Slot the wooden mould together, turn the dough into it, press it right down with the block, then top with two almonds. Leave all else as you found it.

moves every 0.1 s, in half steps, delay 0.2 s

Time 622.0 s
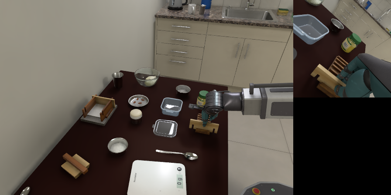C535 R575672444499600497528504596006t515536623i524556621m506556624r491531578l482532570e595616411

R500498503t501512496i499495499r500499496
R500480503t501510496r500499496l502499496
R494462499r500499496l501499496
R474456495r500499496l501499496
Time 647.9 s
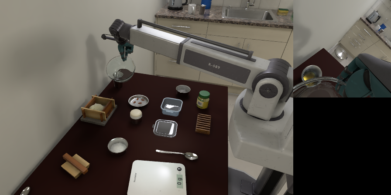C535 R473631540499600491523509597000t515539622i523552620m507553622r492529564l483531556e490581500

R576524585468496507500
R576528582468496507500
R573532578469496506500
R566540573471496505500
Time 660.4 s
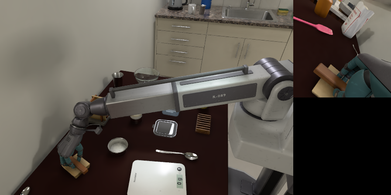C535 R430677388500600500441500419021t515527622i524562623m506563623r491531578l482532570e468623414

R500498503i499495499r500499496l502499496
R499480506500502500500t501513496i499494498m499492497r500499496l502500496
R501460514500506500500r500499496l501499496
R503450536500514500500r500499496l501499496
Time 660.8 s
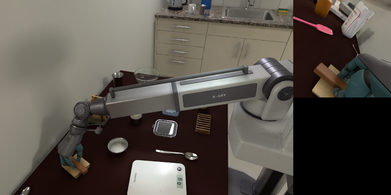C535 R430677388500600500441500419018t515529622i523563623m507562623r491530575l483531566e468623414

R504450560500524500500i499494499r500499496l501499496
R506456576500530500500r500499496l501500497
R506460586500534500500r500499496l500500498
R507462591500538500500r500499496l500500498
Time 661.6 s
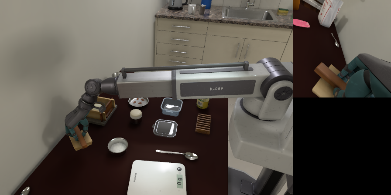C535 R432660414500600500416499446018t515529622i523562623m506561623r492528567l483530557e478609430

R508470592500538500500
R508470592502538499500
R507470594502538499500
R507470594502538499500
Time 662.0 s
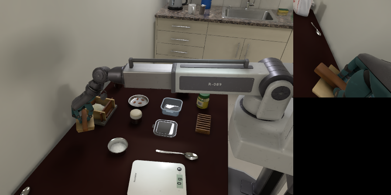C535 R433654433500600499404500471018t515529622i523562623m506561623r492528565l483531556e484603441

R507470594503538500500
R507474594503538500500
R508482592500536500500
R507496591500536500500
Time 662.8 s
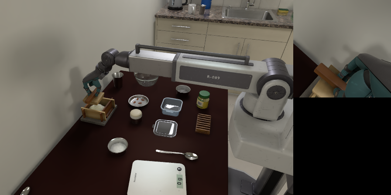C535 R437647471500600499403500524018t515529622i523562623m506561623r492528565l483531556e489597460

hold
hold
hold
hold
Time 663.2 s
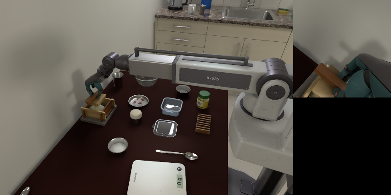C535 R437652475500600500405500530018t515529622i523562623m506561623r492528565l483531556e488601462

hold
R500500500
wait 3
R502514503500498500500
R504530505498494501500
R503534508498494501500
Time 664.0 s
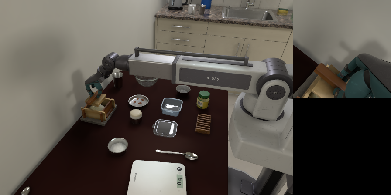C535 R437652475500600500404500529018t515529622i523562623m506561623r492528565l483531556e488602462

R502528509500496500500
R502524509
R505522509
R505520509
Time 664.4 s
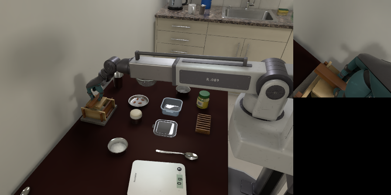C535 R438659476500600500403500526018t515529622i523562623m506561623r492528565l483531556e489607464

R502518509
R501520507
R501524504
R501526502t499512496i500495499
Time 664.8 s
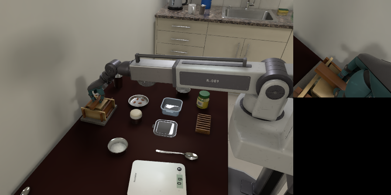C535 R438663477500600500403500526018t515529622i523562623m506561623r492528565l483531556e489610465

R501528502
R500526503t501513497
R500524503
hold
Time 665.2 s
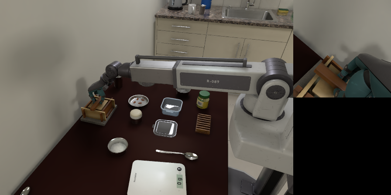C535 R438665477500600500403500526018t514528621i524561623m506561622r492528565l483531556e489613465

hold
R500522503495500494500
R500524503491500489500
R500524503490500487500
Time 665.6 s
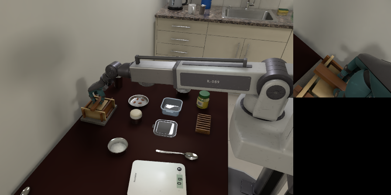C535 R438665478500600500403500526018t515528621i524561623m506560622r492528565l483531556e489613465

R501524502490498487500
hold
R503524500
hold
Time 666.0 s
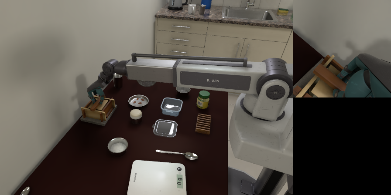C535 R438665478507600495403508525018t515527622i523560622m506559621r492528565l483531556e485611468

hold
R503506500
R503486500
R502468499
R500452497
R500448490497498500500
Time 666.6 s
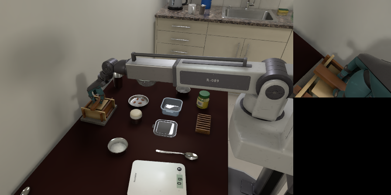C535 R438664478508599494404510525018t515528622i524561623m506560622r492528565l483531556e485610469

R498456478498492501500
R495472454500482503500
R493490432500472503500t501513496i499495499m500492497
R492502415500466503500
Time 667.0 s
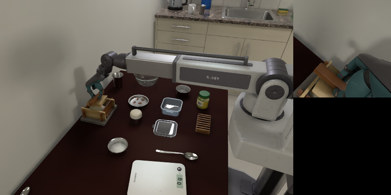C535 R438655475508599493403510522018t515528622i524561623m506561623r492528565l483531556e485602467

R491510406500464503500
R491516401500462503500
R492520398498460504500
R491520401498460504500
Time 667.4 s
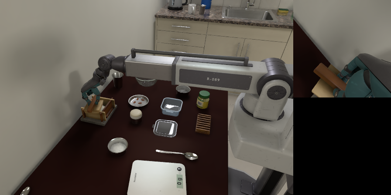C535 R437654461508600496400508503018t515528622i523561623m506560623r492528565l483531556e484602457

R491520401498460504500
R490520399498462504500
R492520398498462504500
R492520398499460506500
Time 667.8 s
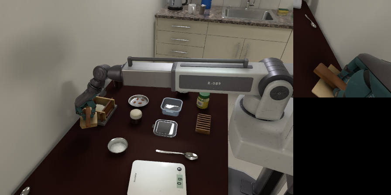C535 R434659437506600498404505471018t515528622i523561623m506560623r492528565l483531556e481606445

R491520401499460506500t502512496m499491496
R491522401498460504500
R491524401500460503500
R491526403500462503500
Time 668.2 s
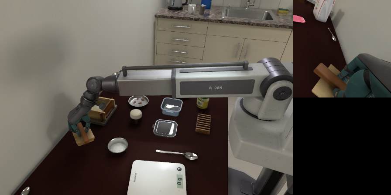C535 R432663415503600500416502446018t515528622i523561623m506560623r492528565l483531556e477610431

R491530411498466504500
R495538431497474502500
R497542454498482501500
R498538478498490501500
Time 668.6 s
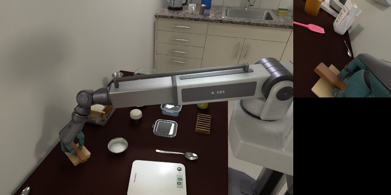C535 R430669395501600501434501425018t516528622i523561623m506559622r492528565l483531556e470616418

R499526496
R500512503t500513496
hold
hold
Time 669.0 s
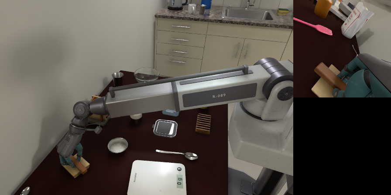C535 R429676388500600500441500419018t516528622i523561623m506559622r492528565l483531556e468623413

Rt500507498i500498499m500496498r500500499
Rt501500500i500499500m500499500r500500499l500500499
Rt500499500i500501500m500501500r499500500l500500499
Rt500499500r499500500l500500501
Rt500499500i500501500m500501500r501500500l500500501
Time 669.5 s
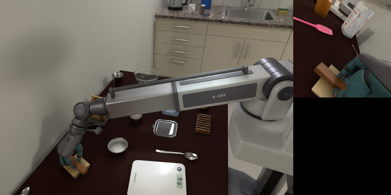C535 R429677388500600500441500419019t516527622i524562623m506560623r492528565l483531556e468623413

Rt500499500i500501500m500501500r501500500
Rt500495500i500504500m500504500
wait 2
Rt500499500
R501492502
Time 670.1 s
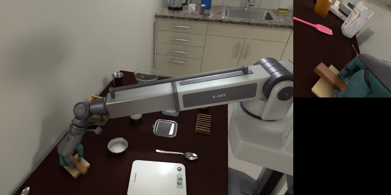C535 R429677388500600500441500419028t516523622i524566623m506564623r492528565l483531556e468623413

R501476502
R498464501t500502500i500502500m500503500r500500503l500501504
R498462501t499503500l500500506
R500470503t499504500m500503500r499502508l500500507
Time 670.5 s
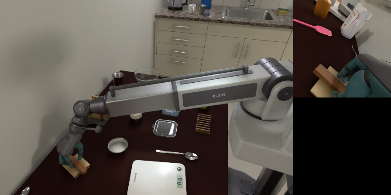C535 R430674388500600500441500419030t516522622i524567623m506565623r492528565l483531556e468621413

Rr499501506l500500509
hold
Rr500501503l500501505
Rr500501503
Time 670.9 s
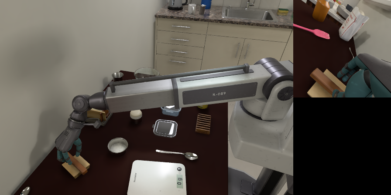C535 R430669388500600500441500419028t515525622i524569623m506569623r491530574l482531566e468616414

Rt500499500i500502500
Rt500492501i499511500m500493497
Rt499479502i496523499m499482488l500500501
Rt500473501i493529496m500472473l500500502
Rt500473499i493523495m501479473r500501500
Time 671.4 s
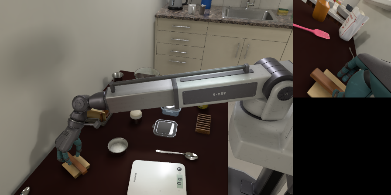C535 R429669388500600500441500419031t515524622i523572624m506567622r491531577l482532569e468616414

Rt500483498m501489480
Rm501495489
Rm500497494
hold
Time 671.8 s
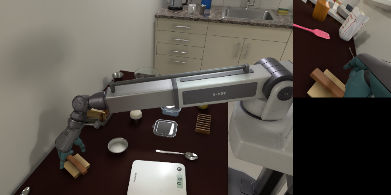C535 R429669388500600500441500419063t515493623i516602619m506540593r491531578l482532570e468616414

R507498512500498500500t500503500i500497501
R518496534500494500500t500507500i500494502
R534496560500490500500t500510500i500491503
R545496581500486500500t500510499i499490502
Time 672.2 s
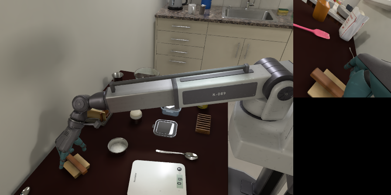C535 R430669389500600500441500419064t515491622i515603619m506537587r491532578l482532570e468616414

R555496597500482500500t500509497i499490496
R555494601499482498500t500510490i500490491
R557494603499482498500t500510487i501490486
R557496603502482499500t501510488i502490487
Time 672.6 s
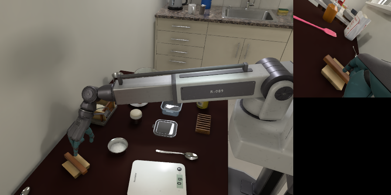C535 R439668404499600500449500414045t515503621i515590621m506537587r491532578l482532570e475615428

R558496604502482499500t502509492i502490492
R555496601500482500500t501509495i501490497
R557496603499482498500t501510497i501490500
R557496603500482497500t501510498i501495500
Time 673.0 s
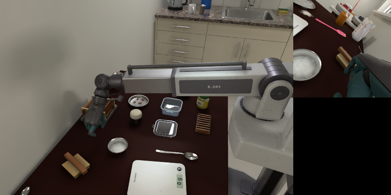C535 R451668425499600500461500408025t516517607i517577606m506537587r491532578l482532570e483615447

R555494604502482499500t501504499i501495499
R557494603502482499500t500501500
R557496603502482499500t500501500i500497500
R557496603502480499500t500502500i500499500
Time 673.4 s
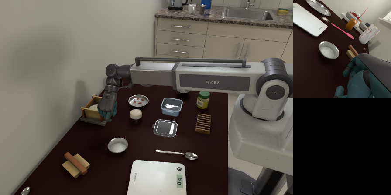C535 R463667446499600499473499404010t518528604i518568605m506537587r491532578l482532570e491614466

R555496601502480499500t500500499i500499500
R555496604500482497500t500503499i500496498m500499497r500499497l501500499
R554500602500482497500t500501500i499500500m500499500r500499500l500501501
R555506604502482499500t500502500i500498500m500499500r500500499l500501500
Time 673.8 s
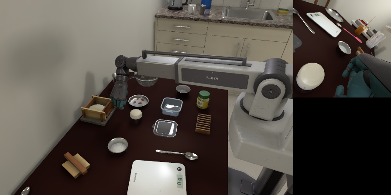C535 R475666467499600500486499401008t518529604i518566605m506537587r491532578l482532570e498613484

R555518601502482499500t500500501i500502501m500501502r500500501l500501501
R553534595502484499500
R540544575502486499500
R524550547
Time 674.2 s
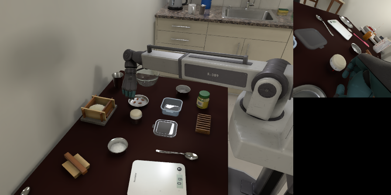C535 R487667488499600499499499400004t517530604i518564605m506536586r492531578l482532570e504614502

R510540523502496499500
R503522508
hold
hold
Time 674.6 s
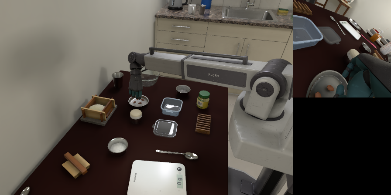C535 R493676499499600500505500400006t517530604i518566605m506537587r492531578l482533570e507622511

hold
R499512506494506499500
R499526511492512499500
R500536510492510499500
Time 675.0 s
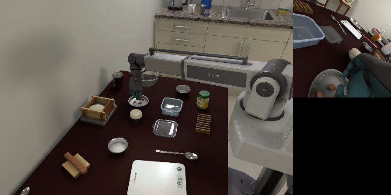C535 R494677499500600500505500400006t517530604i518566605m506537587r492531578l482533570e507623511

R499540506
R500536503
R500526500
R500514500
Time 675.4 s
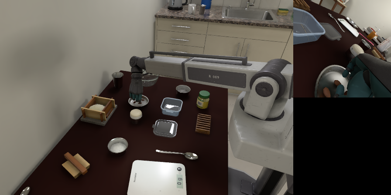C535 R494684501500600495499495400006t517530604i518566605m506537587r492531578l482533570e508630515

hold
hold
hold
Rt500503500i500497499
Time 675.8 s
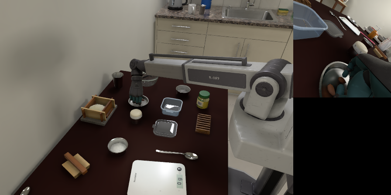C535 R494687501500600495500495400006t517531604i518566605m506537587r492531578l482533570e508633515

Rt500505500i500495499
hold
Ri500496500
Ri500496499
Rt501501500i501495499
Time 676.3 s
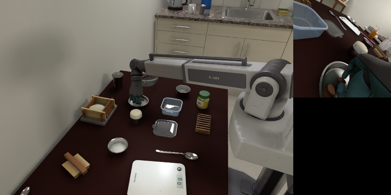C535 R494687501500600495500495400000t517535603i518561604m506537587r492531578l482533570e508633515

Rt500502501i501495499
Rt500499500i500499500
Rt500502499i500498499m500499497r500500497l501499499
Rt500503498i500498498m500498496r500499496l501499496
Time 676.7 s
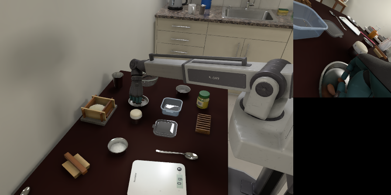C535 R494687501500600495500495400000t517536604i519557604m506537587r492531578l482533570e508633515

R500496500t501505499i501496498m500498496r500499496l502499496
R500490500i501496498m500498496r500499496l502499496
R500480500m500498496r500499496l501499496
R498470501t500504498m500499496r500499496l501499496
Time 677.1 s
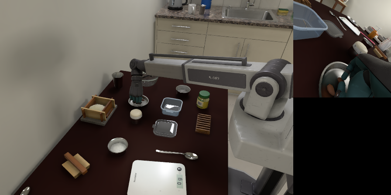C535 R494686501500600495500495400000t518537604i519556603m506535583r492530575l483531566e508633515

R498462501t500505497i500497498m500499496r500499496l501500497
R498458501m501499496r500499496l501500497
R500468500m501499496r500499496
R500484500
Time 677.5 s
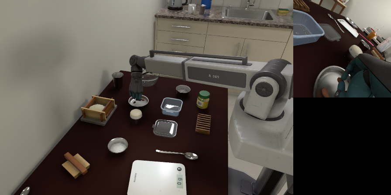C535 R494680501500600495500495400000t518537604i519556603m506533578r492529570l483531561e508627515

Rm500500497r500500497l500501499
Rt500503498i500498499l500501500
Ri500498500m499501501r500501499l500500502
R494492499500502500500m500501503r500501501l500500504
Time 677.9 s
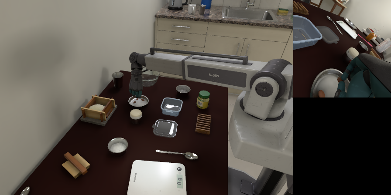C535 R494677501500600495500495400000t518538604i519556603m507533575r492528568l483531559e508624514

R482476493500504500500
R462466484500506500500m500500502r499500501
R437464471502510499500
R419468461502514499500
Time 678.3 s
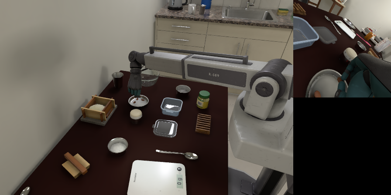C535 R492674500500600495498495400000t517538604i519556604m507533576r492530569l483531561e508622514

R411474457503514500500
R410480459503514500500i501497498
R409482457503516500500t501504497m500500499r500500498
R409484457501516502500i501496498m500500498r500500497l501500500
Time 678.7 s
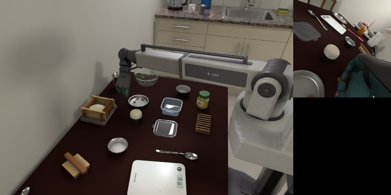C535 R474667492500600497489497401000t517538604i519556604m507533577r492529570l482531562e496616508

R411488457501516502500m500500497l501500499
R417492461503514500500r500500496l501500498
R418498462503514500500m500499498
R433506469501512502500r500500497
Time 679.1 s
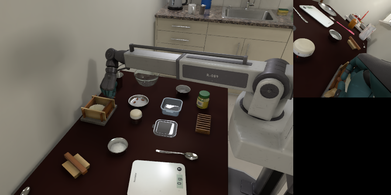C535 R456664483500600499478499403000t518538604i520556604m507533575r492529568l483531561e481613500

R456518479
R477522490501504502500
hold
hold
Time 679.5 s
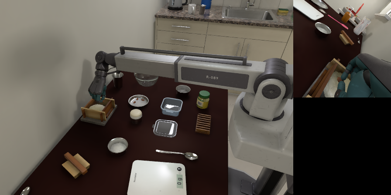C535 R443666477501600500471500404000t518538604i520556604m507532573r492529566l483531559e470613494

R501500502498500501500
hold
hold
R501512502
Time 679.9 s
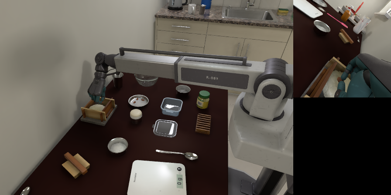C535 R443667477500600500470500404000t518538604i520556604m507532573r492529566l483531559e470615493

R503524500
R503528500
R500526500
R498524501
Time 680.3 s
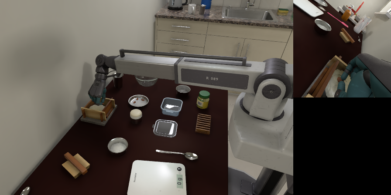C535 R443670477500600500470500404000t518538604i520556604m507532573r492529566l483531559e470617493

R500520500
R501512502
hold
hold
